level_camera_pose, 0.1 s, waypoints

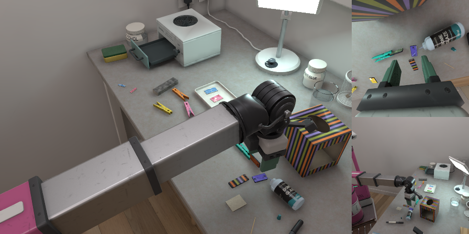R 181 615 491, 2 100 1, 30 0 -95, 49. Camera 690, -4 69 72, 100 6 0
R545654373502600501530500405049

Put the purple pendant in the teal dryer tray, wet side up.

R547655371500600499527499404049
